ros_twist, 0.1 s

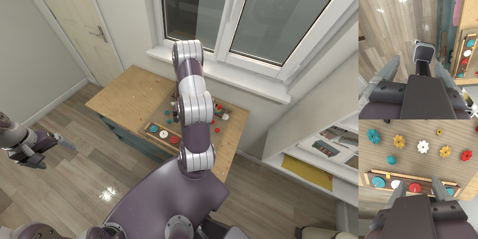R 324 -371 156, 1 0 -100, -78 -63 -1, 69. L 415 177 395, 0 0 -100, 0 -100 0, 94. Base. Head -43 57. Camera -7 -48 887, 40 -37 -84, -68 -73 0

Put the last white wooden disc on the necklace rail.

right_twist: {linear: {x: -0.102, y: -0.211, z: -0.001}, angular: {x: 0.00, y: -0.01, z: 0.74}}
right_gripper: {position: 0.069}
left_twist: {linear: {x: 0.000, y: 0.000, z: 0.000}, angular: {x: 0.00, y: 0.00, z: 0.00}}
left_gripper: {position: 0.094}
cmd_vel: {linear: {x: 0.000, y: 0.000}, angular: {z: 0.00}}
head: {pan: 0.00, tilt: 0.00}
